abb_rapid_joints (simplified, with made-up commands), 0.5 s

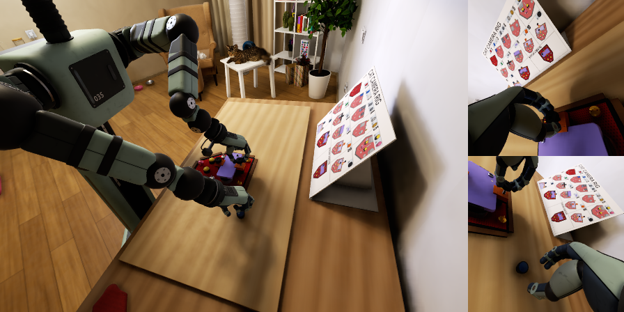R joints 108 26 29 87 4 -3 -63, 579 -151 78, 0 0 -100, 76 65 0, 36, tips 13 15 105, 20 64 105, 5 63 105, -8 34 55. L joints 103 -9 50 84 71 14 35, 526 39 83, 0 2 -100, -86 -51 -1, 19, tips 12 -24 105, 19 -55 105, 6 -55 106, -8 -35 49. Torso joints 775. Base. Camera 743 -467 590, -32 68 -66, 94 33 -11
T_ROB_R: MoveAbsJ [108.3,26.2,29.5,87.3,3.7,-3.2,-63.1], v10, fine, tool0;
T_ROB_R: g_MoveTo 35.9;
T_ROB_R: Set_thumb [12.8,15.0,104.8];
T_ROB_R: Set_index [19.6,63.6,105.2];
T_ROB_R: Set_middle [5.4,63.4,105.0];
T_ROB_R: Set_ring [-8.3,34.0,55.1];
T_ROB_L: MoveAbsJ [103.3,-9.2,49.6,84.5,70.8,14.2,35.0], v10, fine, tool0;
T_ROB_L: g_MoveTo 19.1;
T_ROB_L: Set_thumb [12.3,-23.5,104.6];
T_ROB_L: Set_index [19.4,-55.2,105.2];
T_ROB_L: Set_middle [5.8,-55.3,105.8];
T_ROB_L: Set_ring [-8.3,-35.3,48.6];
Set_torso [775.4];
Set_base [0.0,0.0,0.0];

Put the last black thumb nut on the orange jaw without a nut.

T_ROB_R: MoveAbsJ [108.3,26.1,29.5,87.3,3.7,-3.2,-63.1], v10, fine, tool0;
T_ROB_R: g_MoveTo 35.6;
T_ROB_R: Set_thumb [12.9,14.9,104.7];
T_ROB_R: Set_index [19.5,64.1,105.3];
T_ROB_R: Set_ring [-8.5,33.8,54.7];
T_ROB_L: MoveAbsJ [103.2,-9.2,49.3,84.6,70.7,14.9,35.3], v10, fine, tool0;
T_ROB_L: g_MoveTo 5.3;
T_ROB_L: Set_thumb [12.5,-25.8,103.6];
T_ROB_L: Set_index [20.0,-55.6,105.2];
T_ROB_L: Set_middle [5.8,-52.9,104.7];
T_ROB_L: Set_ring [-8.3,-34.1,52.0];
